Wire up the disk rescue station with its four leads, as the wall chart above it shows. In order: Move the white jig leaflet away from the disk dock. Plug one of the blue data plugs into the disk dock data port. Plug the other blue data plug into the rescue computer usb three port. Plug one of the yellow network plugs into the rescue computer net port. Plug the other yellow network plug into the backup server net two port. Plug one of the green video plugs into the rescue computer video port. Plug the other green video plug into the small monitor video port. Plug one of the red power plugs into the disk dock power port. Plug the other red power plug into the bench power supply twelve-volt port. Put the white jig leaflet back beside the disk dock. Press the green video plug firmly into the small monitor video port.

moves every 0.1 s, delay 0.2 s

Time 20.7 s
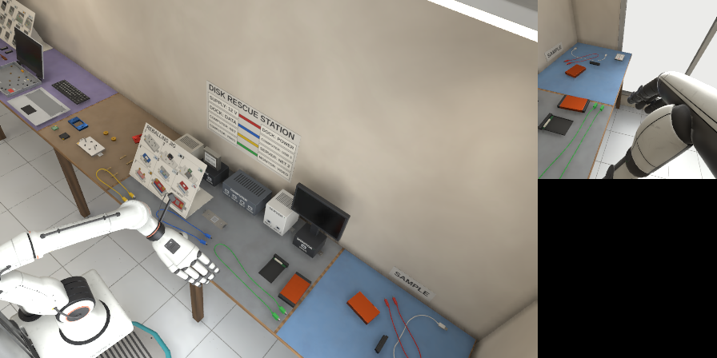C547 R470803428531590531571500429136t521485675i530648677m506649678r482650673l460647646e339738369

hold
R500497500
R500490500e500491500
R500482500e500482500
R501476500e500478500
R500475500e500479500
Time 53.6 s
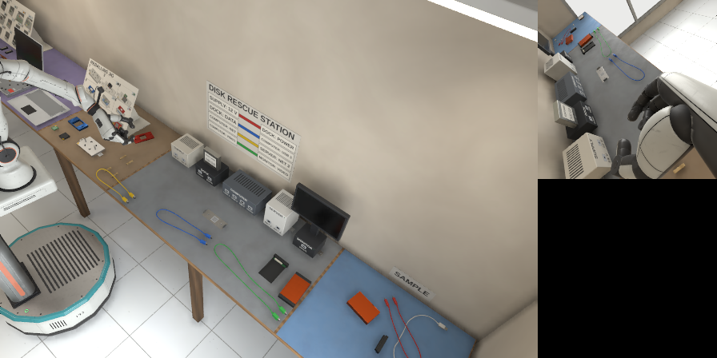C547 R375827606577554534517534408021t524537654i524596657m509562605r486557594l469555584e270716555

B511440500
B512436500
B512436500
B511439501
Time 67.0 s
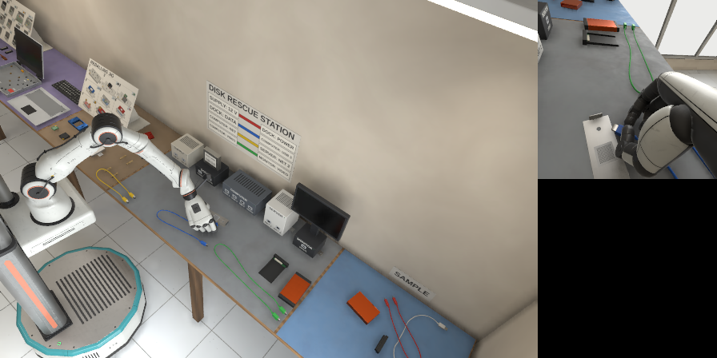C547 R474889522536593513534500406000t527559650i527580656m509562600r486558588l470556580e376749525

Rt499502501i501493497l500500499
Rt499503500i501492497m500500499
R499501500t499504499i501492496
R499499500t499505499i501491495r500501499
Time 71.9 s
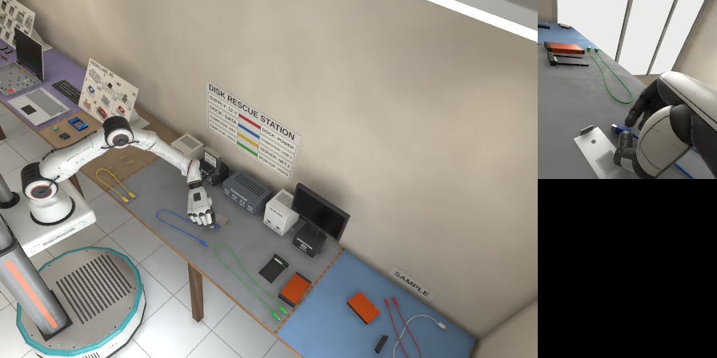C547 R474887522538589475503472404002t525549654i526582656m509561605r486557594l470555585e380764538

hold
Ri500502502
hold
R499499504
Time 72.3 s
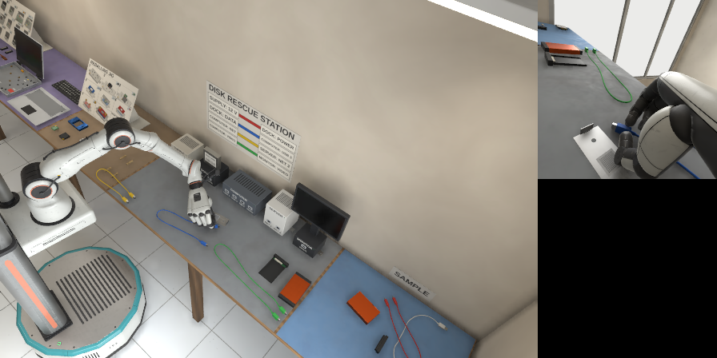C547 R474887522538589473502470404001t524550654i526583656m509562605r486557594l470555585e381766539

R499498510i499502502
R499500511
R499504509i499500501
R500504501i499499500
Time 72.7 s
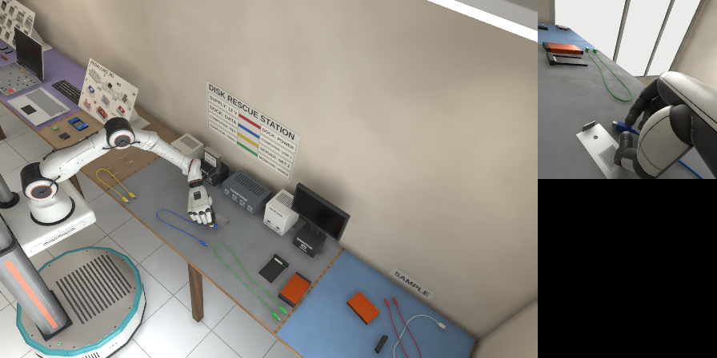C547 R473887525538589474502470404002t524550654i525585657m509562605r486557594l470555585e380766540

R499502493i500499500
R499501487
R499500486
R499501487
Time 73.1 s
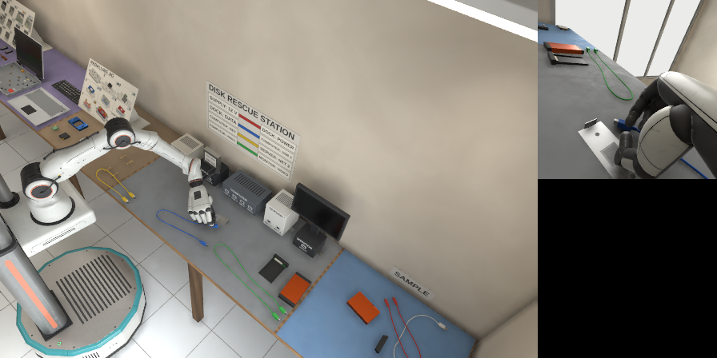C547 R474887524538589473502470405001t524550654i526582656m509562605r486557594l470555585e380766540

R499502490500501500500i499504502
R500505492500503500500i499504503
R501504493500503500500i499501500
R499502495500502500500i500499500
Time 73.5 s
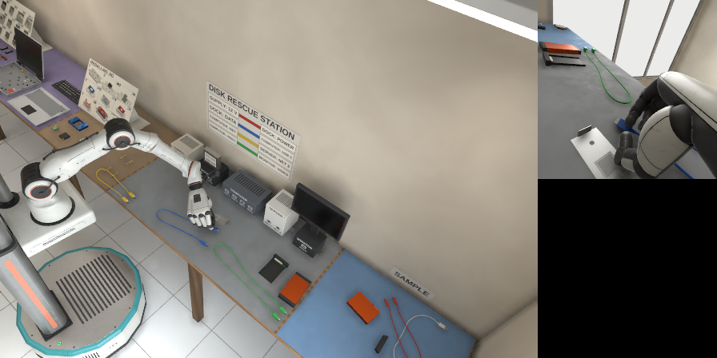C547 R474888520538589473501470405002t524550654i525585657m509562605r486557594l470555585e381767538

R499503496500502500500t500499501i500499499
R499502497
R499500497
R498500493499503500500
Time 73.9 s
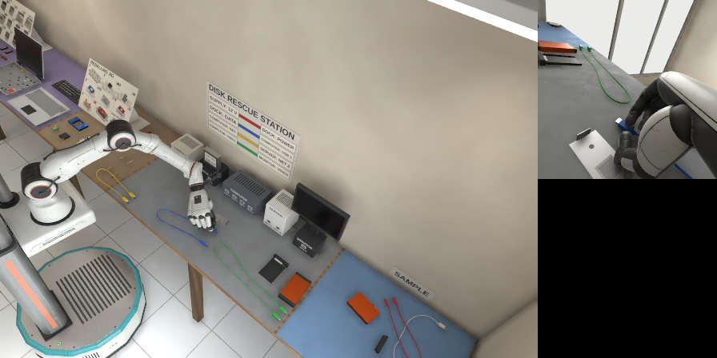C547 R474888519537589473498471404002t525549654i525584657m509562605r486557594l470555585e382767537

R498500489499506500500
R498500489499506500500
R498500491500505500500t499501500
R498501493505504499500
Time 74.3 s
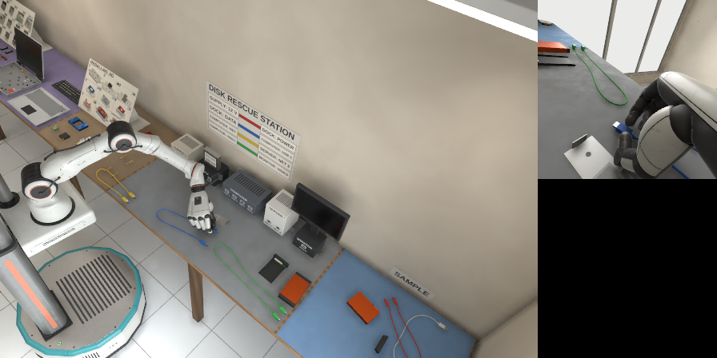C547 R474888515535589470493471405003t525549655i525584657m509562605r486557594l470555585e383768537

R498502494511503498500
R498503494515502498500
R498503495517500498500
R499503496514500498500
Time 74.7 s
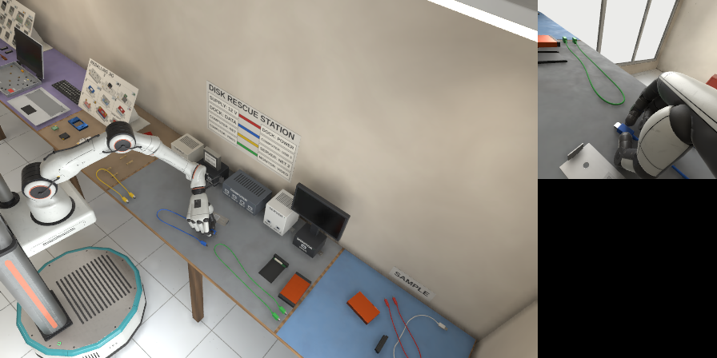C547 R473889513535592481487485402003t524549655i525584657m509562605r486557594l470555585e382763532

R499504498508500499500
R499503500504500500500i500499500
Rt500501500
Ri500498499r500500499
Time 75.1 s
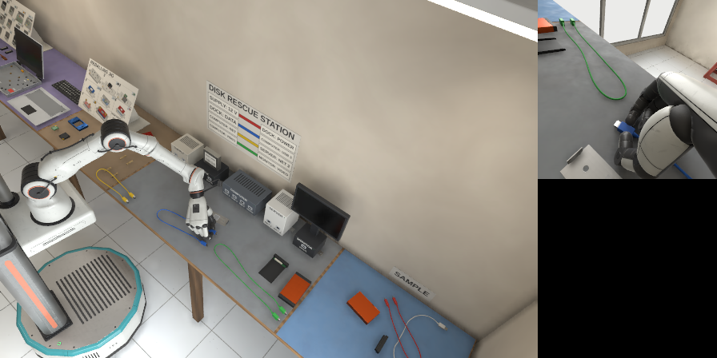C547 R473890513537593495486500401003t524549654i525585656m509562605r486557594l470555585e381758527

Rt501505498i501494498m500500496r500501496l501501497
Rt501509496i502491496m500499495r500500496l501501496
Rt502517492i503484492m500500495r500500496l501501496
Rt503526486i505476485m500500495r500500496l501501496
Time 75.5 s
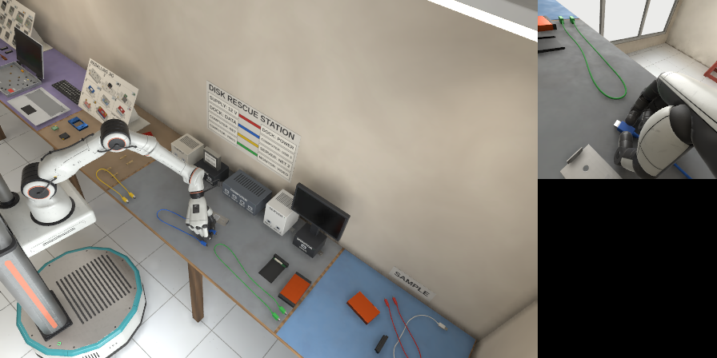C547 R473890513537593495486500401002t525550654i526584656m509561602r486557591l470556582e381758527

Rt504527486i505476485m500500496r500500496
Ri505475485m500500496r500501496l500501497
Rm500500496r500501496l500501497
Rm500500496r500501496l500501497
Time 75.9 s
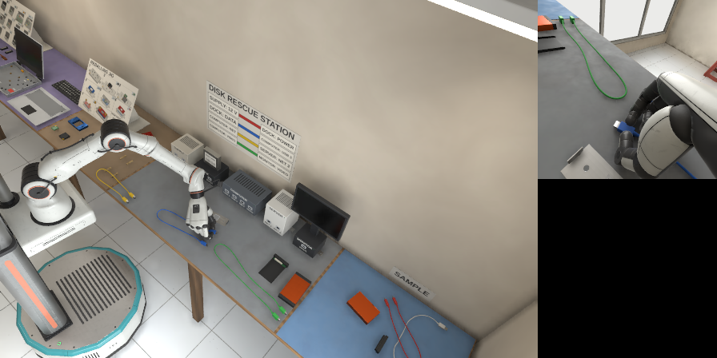C547 R473891513537593495486500401001t524550654i526583656m509561596r486557586l470557578e381758527

Rm500500496r499501496l500501497
hold
Rm500502498r499502498l500501498
R499497499500498499500
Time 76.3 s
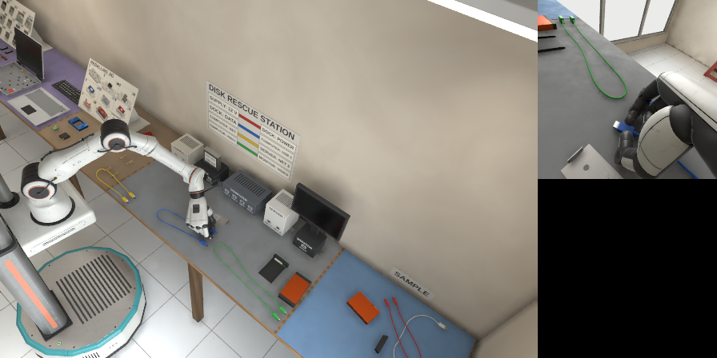C547 R473890513537593495486500401001t524550654i527583656m509562591r486559581l469559574e381758527

R498492499500495499500
R498483500500493499500t504526486i504476485m500501499r500502499
R497476502500490498500t505525486
R494473509501488498500t505526485i504475484
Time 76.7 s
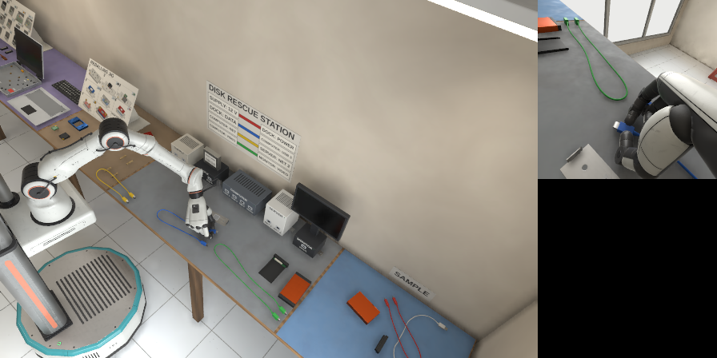C547 R473887513538592498493501400001t523551654i526583656m509564590r486560580l469559573e379754526

R490475516501487498500i505475484
R488476524501485498500
R486476528501483498500
R485475530501483498500
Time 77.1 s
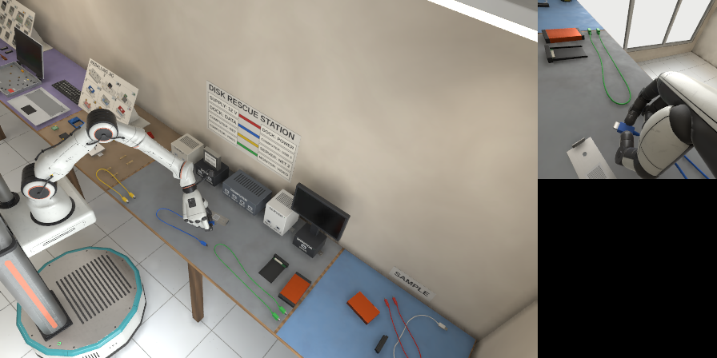C547 R470877520540591507513502401002t523551654i526583656m509564589r486561580l469559572e370742525

R484476530502483498500
R484481532502482497500
R483487534502482497500
R483494535502482498500
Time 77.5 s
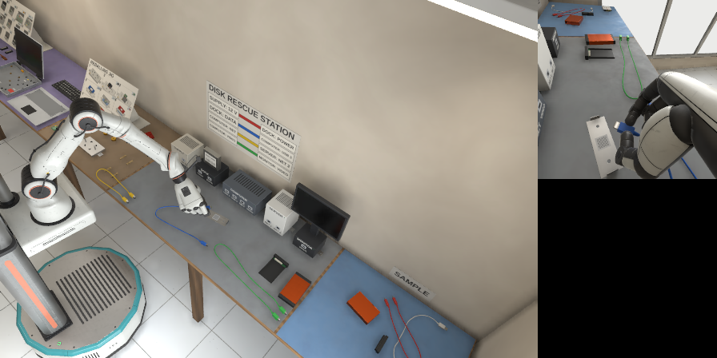C547 R463867535540590520539502408002t523551654i526583656m509564589r486561580l469559572e358732524

R484500535502482498500
R484508533502483498500
R485514533502483497500
R485517531502483497500
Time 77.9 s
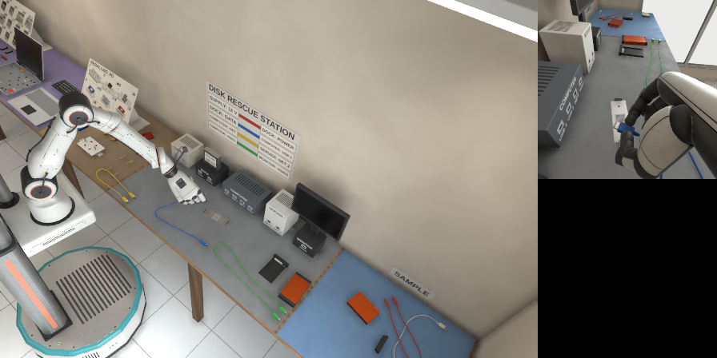C547 R455867551536588531562502422002t523551654i526583656m509564589r486561580l469559572e353729526

R487517529502484498500
R490517528502486499500
R495517526502489499500
R504515525502494499500
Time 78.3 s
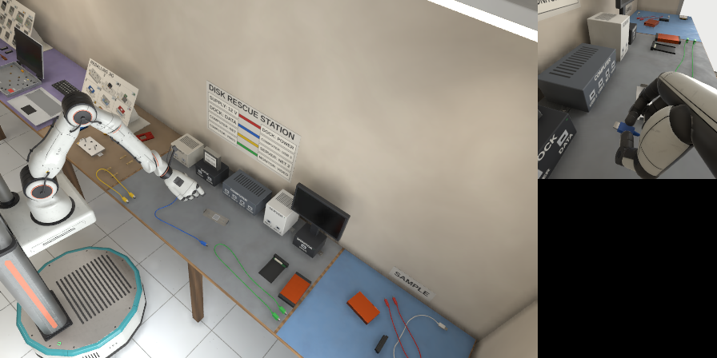C547 R449875565529587540579501439002t523551654i526583656m509564589r486561580l469559572e355732530

R511514523
R513511519
R511507513
R507503507t506526485
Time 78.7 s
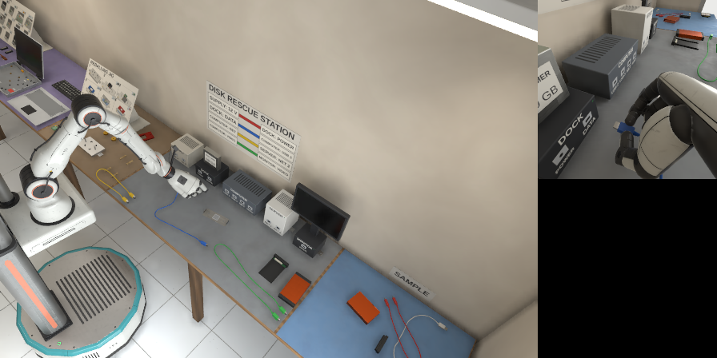C547 R452881575527586543583502444002t523551654i526583656m509564589r486561580l469559572e361738535

Ri505476485
Rt506523488i504478487l500500499
Rt505519490i504482490m500501498r500501498l500501498
Rt504515493i503486493m500501497r500501497
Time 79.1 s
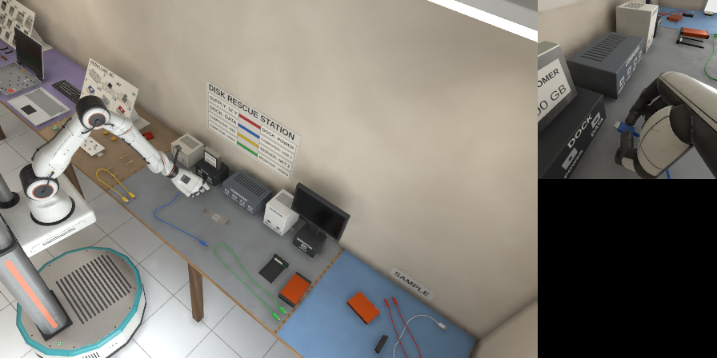C547 R454882577528586543583502444002t524551654i525583656m509564589r486561579l469559572e362740537

Rt503512495i501489494m500500498r500501499
Rm500499501r499500500l501500501
R500499499
hold
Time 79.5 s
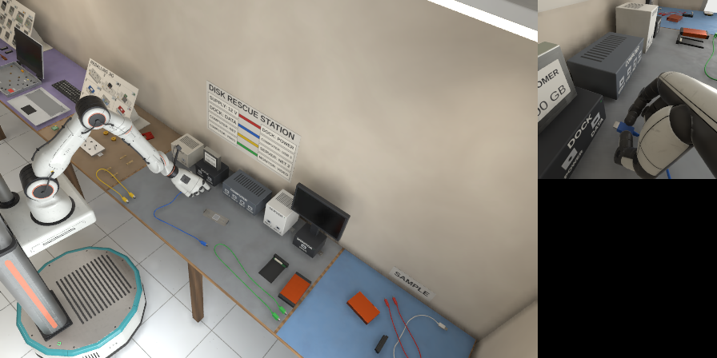C547 R454882577528586543583502444002t525551654i526583656m509564587r486562578l468560571e362740537

hold
Rm500500501r500500501l501499501
hold
R501499501499500501500
R505499507495499504500
R508499513492499506500
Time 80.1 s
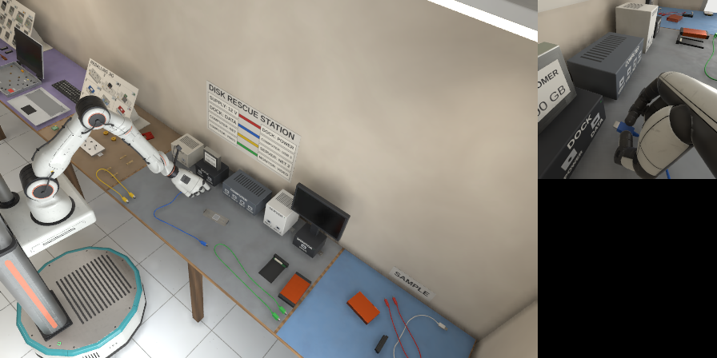C547 R454882577528586543582502444002t525551654i526583656m509564589r485562579l469559572e362740537

R509498515493499506500t503514493i502487493
R507498513495499504500t504518491i503484491
R505498508497500502500t504520489i503481489
R503499505t504521489
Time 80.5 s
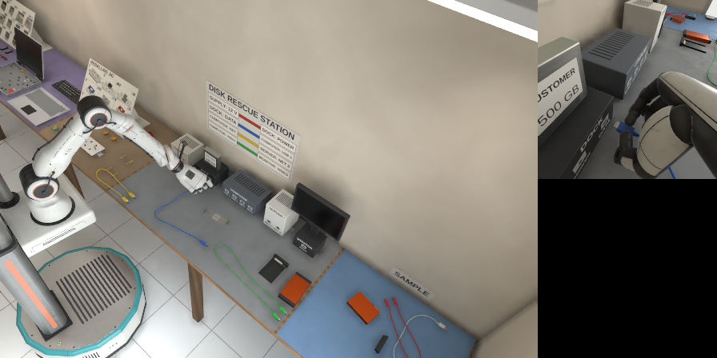C547 R458882582520591535583503444002t525551654i526583656m509564589r485562579l469559572e362743540

R502499503t504520489
R502499502t503517491i503484491m500500499r500500499l500501499
R503499502t502513494i502488494r500500498
R503499503t503514493i503487493r500500499
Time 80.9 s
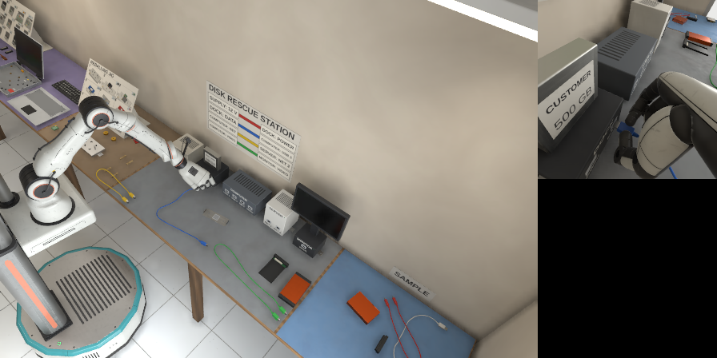C547 R459883584519592533583503444002t525551654i525583656m509564589r485562579l469559572e363744541

R503498503t504518491i503484491
Rt504520489i504481489m500500501l501499501
Rt504523488i504479488r500500501
Rt505525486i505477486
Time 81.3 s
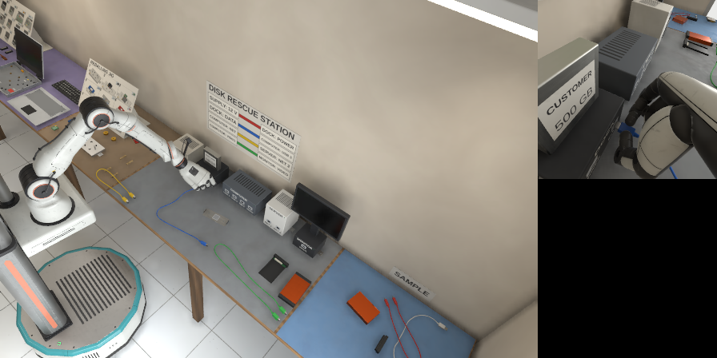C547 R459883584519592533583503444002t525551654i525583656m509564588r486562578l468560571e363744541

Rt505526485i503475484
R501498503500499500500
R499499500
R498499498
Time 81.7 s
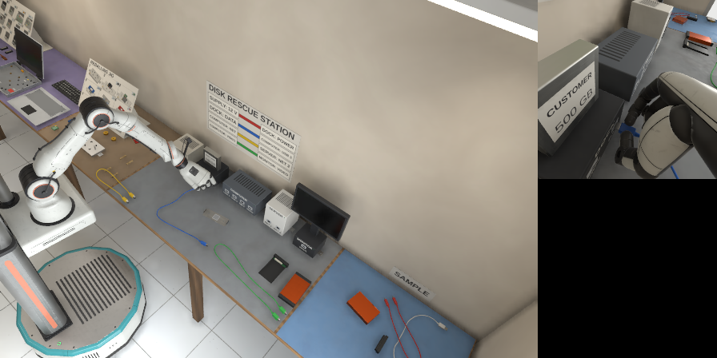C547 R460882585519592533583503444001t525551654i525584657m509564589r486561579l468559572e363744541

R497499498
R497498498t503525485i505477485
R498498500t502521488i504480488m500500498r500501498l500501499
R501499501t502517491i503484491m500501497r499501497l500501498
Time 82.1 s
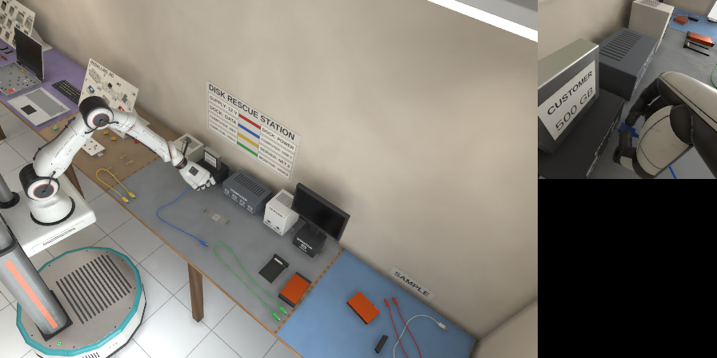C547 R459882584519592533583503444001t526551654i525583656m509564589r486561579l468559572e363743541

R502500502t501512494i499488493
R502499502t502511495m500501500r500500499l501500500
R501499502i502489494m500499502r500500501
R501499501t503515493i503487493l501499502
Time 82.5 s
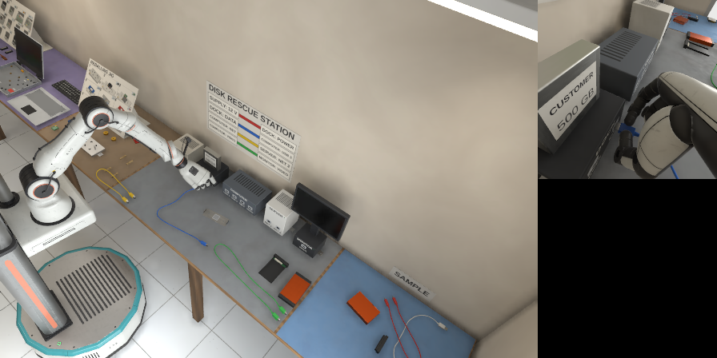C547 R459882585519592533583503444002t525551654i525583656m509565586r485562577l468560570e363744541

Rt503518491i503484491r500500501
Rt503520489i503481489m500500501
Rt503523487i504479487
R501499501501502500500t504527485i505476485
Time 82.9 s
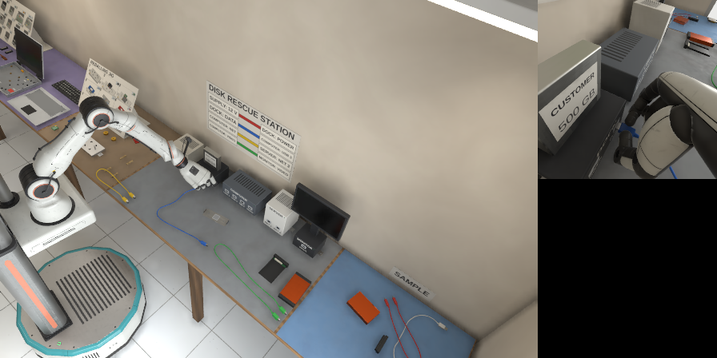C547 R460882585519592533583503444002t525551654i525583656m509564588r486562579l468559572e363744541

R501499502502507502500
R501498504501511501500t504528485i504474484
R501498505498510498500
R502498506497507497500
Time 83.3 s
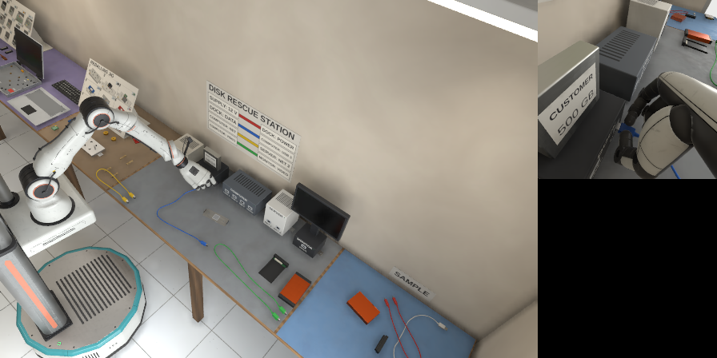C547 R460882585520592534580505440001t525551654i527583657m509564589r486562579l468559572e363744541

R503499506500506500500
R504499506502505502500
R505498507501504501500t508526485i505473482
R504497507500503499500
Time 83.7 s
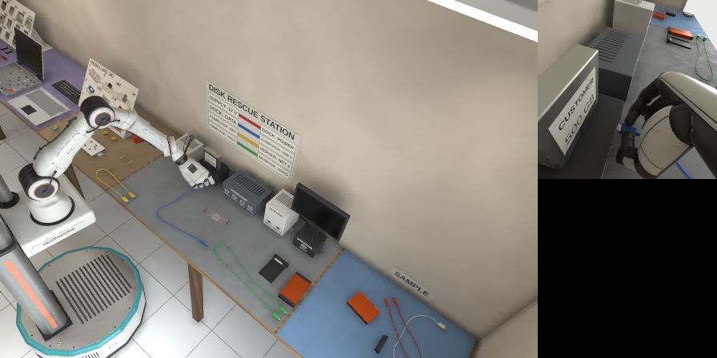C547 R460882586525592529571503430001t522552654i526584658m509564589r486562579l468559572e363747545

R504497506500502499500t507526485
hold
R503497504
hold
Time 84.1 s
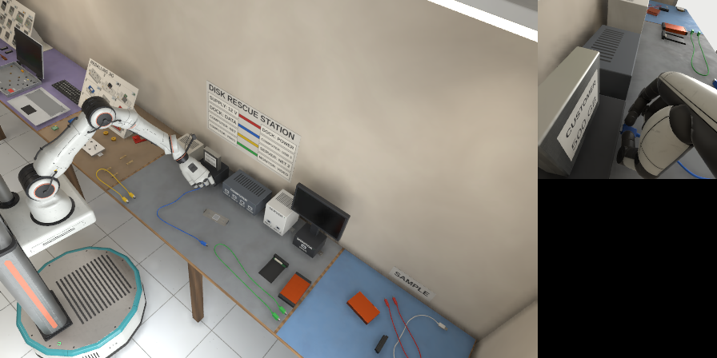C547 R461882587526592528568503427000t521552654i526584658m509564589r486562579l468559572e363748547

hold
R503498504
R504498505499500499500
R504498506
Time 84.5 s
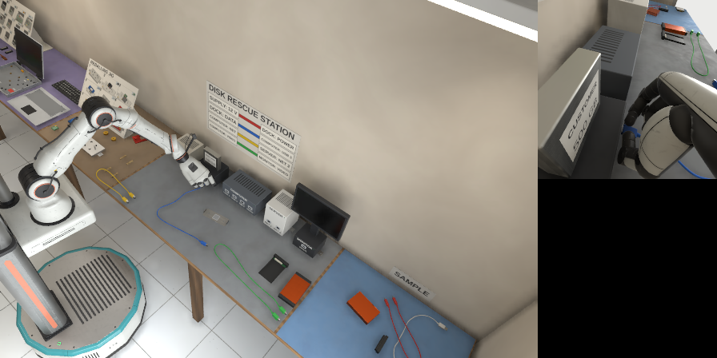C547 R461882587526592528568503427000t520552654i526584658m509564589r486562579l468559572e363748547

R505499506501499500500
R505499506
hold
R504500506501500500500
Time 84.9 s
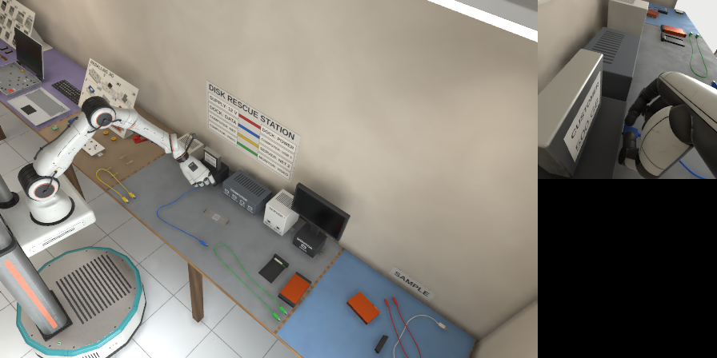C547 R461882587526592528568502427000t519553653i526584658m509564589r486562579l468559572e363748547

hold
hold
R504499506
R504498505
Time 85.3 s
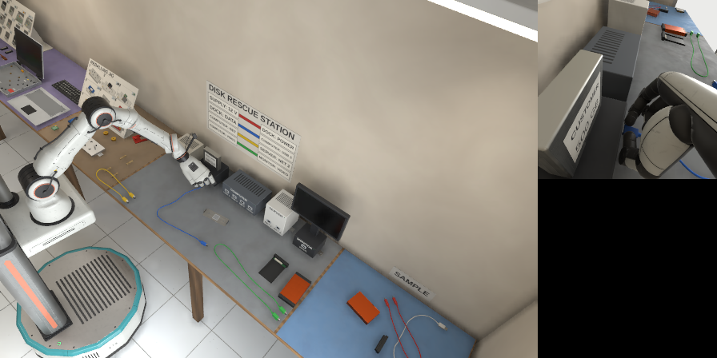C547 R461882587526593528568503427000t519553653i526584658m509564589r486562579l468559572e363748547

R504497506
R504496507
R505496507
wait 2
R503498505
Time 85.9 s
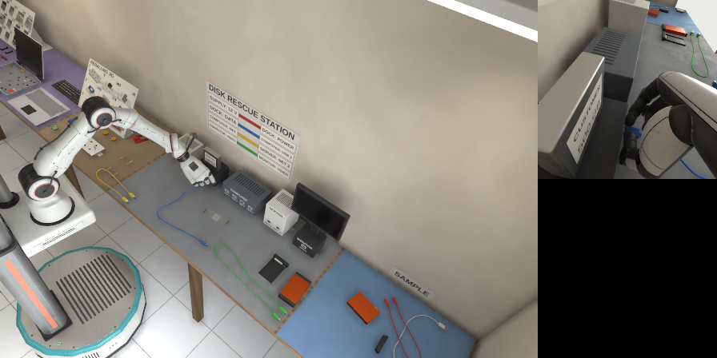C547 R461881588526592528568503427000t518553653i526584658m509564589r486562579l468559572e363748547

Rt507518491i503480488
R501498503t502506498i501494497
R500499501t500499500i501500500
R499499501t500498500i501501500
R499499499t500497500i500502500
